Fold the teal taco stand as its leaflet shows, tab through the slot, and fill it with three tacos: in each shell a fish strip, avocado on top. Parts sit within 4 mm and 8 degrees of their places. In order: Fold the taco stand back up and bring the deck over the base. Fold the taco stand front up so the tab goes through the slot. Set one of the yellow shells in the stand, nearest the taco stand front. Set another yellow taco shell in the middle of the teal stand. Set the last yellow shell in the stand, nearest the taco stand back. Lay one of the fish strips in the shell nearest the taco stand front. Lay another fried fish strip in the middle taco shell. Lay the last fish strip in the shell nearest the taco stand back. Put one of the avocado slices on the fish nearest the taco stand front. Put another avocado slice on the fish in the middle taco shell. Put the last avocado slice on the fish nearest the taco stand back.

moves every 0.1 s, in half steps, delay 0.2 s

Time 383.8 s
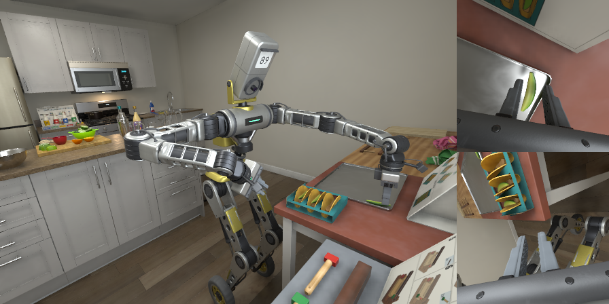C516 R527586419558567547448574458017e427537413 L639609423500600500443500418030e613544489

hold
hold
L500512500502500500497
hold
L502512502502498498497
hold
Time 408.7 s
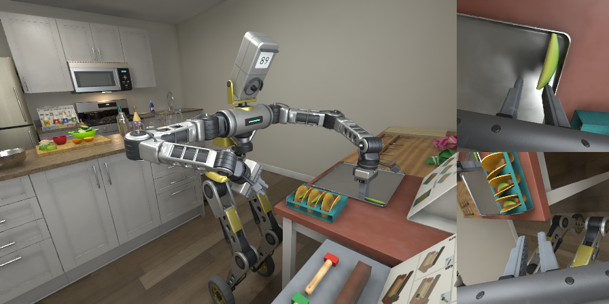C516 R527586419558567547448574458017e427537413 L630612441500600500421500438030e628545512

L512500496498516500500
L508500498500512500500
hold
hold
L502498500500500500497
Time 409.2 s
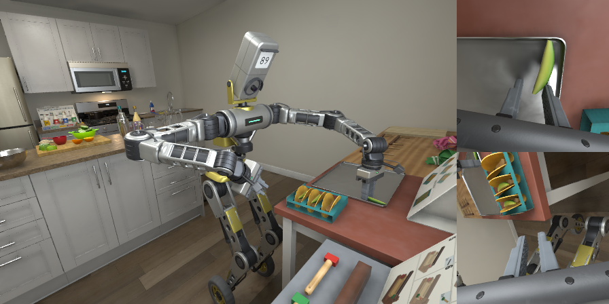C516 R527586419558567547448574458017e427537413 L633612440500600500413500450030e628545511

L500498496500500500496
L498500492
L498500490500500500497
L500500492
L500500496500500500497
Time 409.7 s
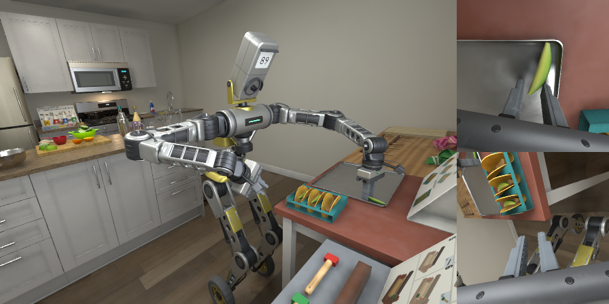C516 R527586419558567547448574458017e427537413 L633612439500600500413500450023e627545510

hold
L500500500500500500497
hold
L500500500500500500497
hold
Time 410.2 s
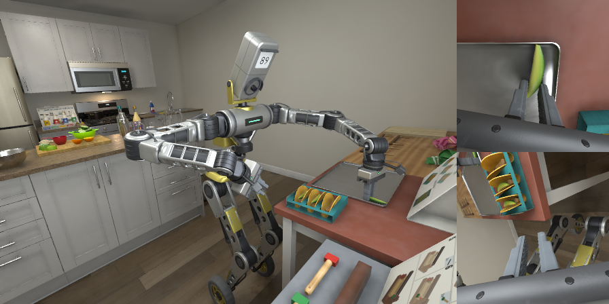C516 R527586419558567547448574458017e427537413 L633612438500600500413500450016e627545509

hold
L500500500500498500496
L500500500500498500509
L500500500500500500500
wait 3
L496500508
L492498514500496500500
L492498512500488500500
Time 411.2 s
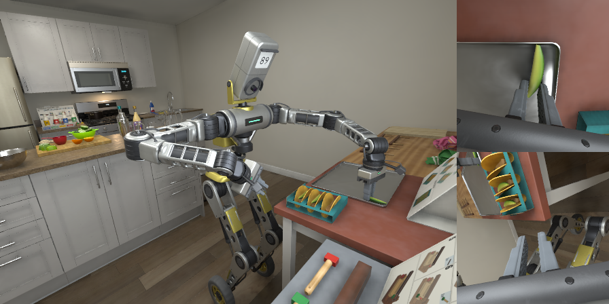C516 R527586419558567547448574458017e427537413 L633612438500600500414500450016e627545509

L496498508500480500500
L498500506500472500500
L496500508500464500500
L496500508500458500500
L496500508500456500500
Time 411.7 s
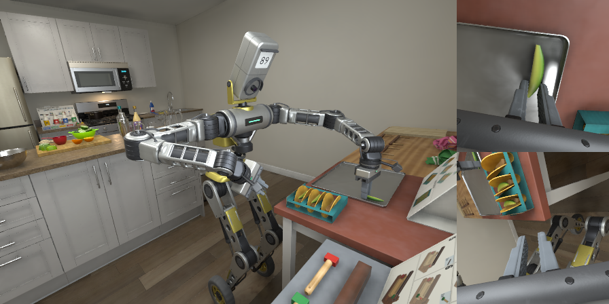C516 R527586419558567547448574458017e427537413 L632612441500600500422500438016e628545512

L496500508500460500500
L496500508500466500500
L498500506500474500500
L500500504500482500500
L500500502
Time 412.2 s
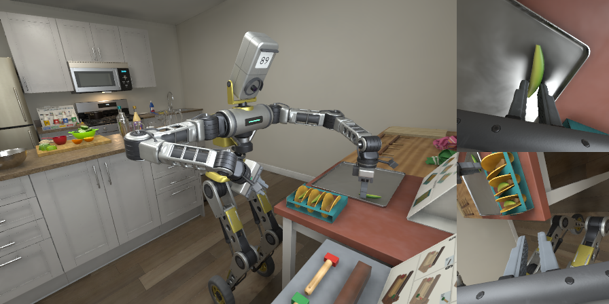C516 R527586419558567547448574458017e427537413 L631612443500600500448500415016e629545514

hold
hold
L500500500500500500517
hold
hold
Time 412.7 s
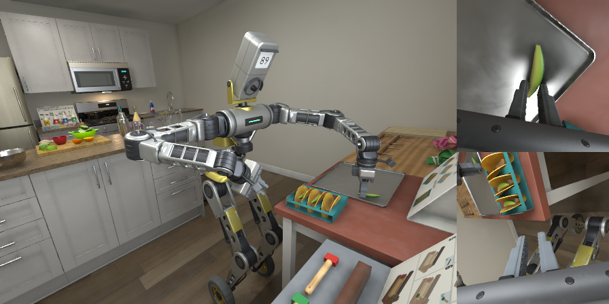C516 R527586419558567547448574458017e427537413 L630612443500600500458500409016e629545515

hold
L500498500
L500488500
L500476500e502482498
L500472500
L500476500
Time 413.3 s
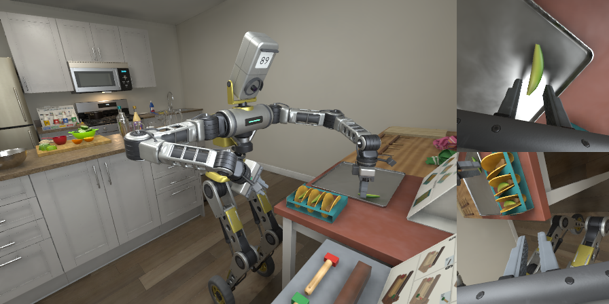C516 R527586419558567547448574458017e427537413 L630610443500600500458500409033e629544515

L500484500
hold
hold
hold
L500498498500508500540
L502494498500516500540
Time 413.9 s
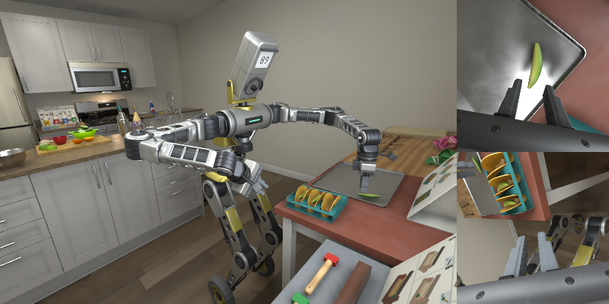C516 R527586419558567547448574458017e427537413 L630606443500600500458500409033e630541515

L504492498500530500540
L506496498502544500540
L506498496502556502540
L508498496500562502540
L508496496498566500516
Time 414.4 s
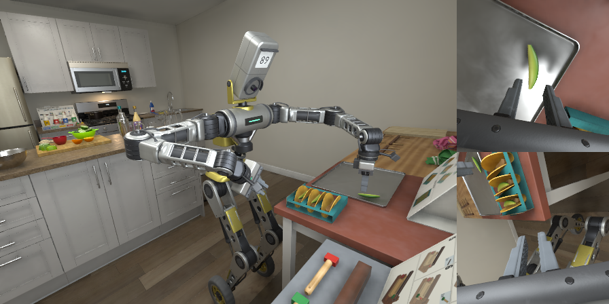C516 R527586419558567547448574458017e427537413 L631604443500600500439500421040e630541515

L508496496500568500500
L508496496500568500500
L508498496500568500500
L508498498500566500500
L506496496500564500500
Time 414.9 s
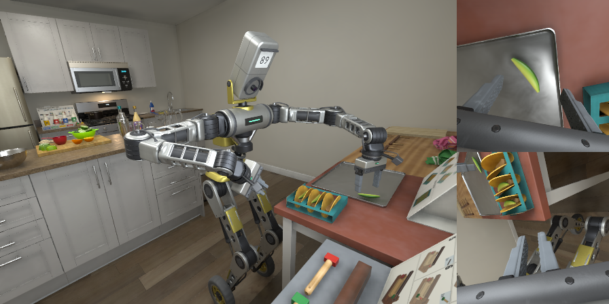C516 R527586419558567547448574458017e427537413 L633604442500600500404500472087e629541513

L506496496500558500500
L506498498500550500500
L506498498500536500500
L504498498500522500500
L500500500500510500500
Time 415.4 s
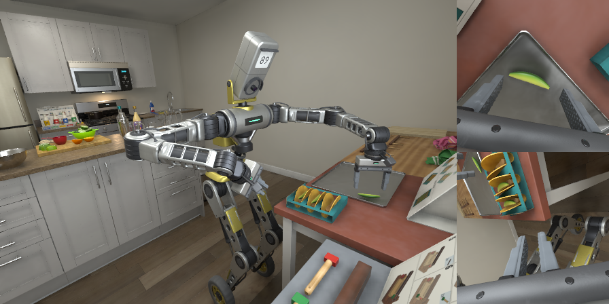C516 R527586419558567547448574458017e427537413 L635603441500600501404500528087e629540512

hold
hold
hold
L502514500
L502530502498500500500
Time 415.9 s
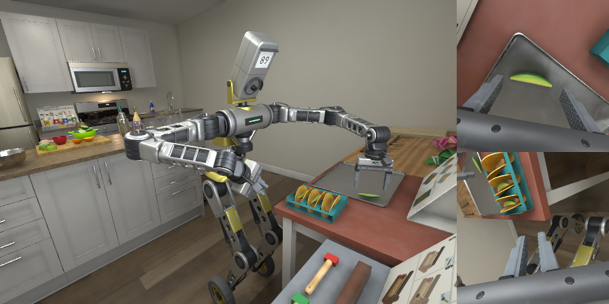C516 R527586419558567547448574458017e427537413 L636603441500600501408500538087e629540512

L502536502
L502534502500498500500
L500526500
L500520500
L500510500
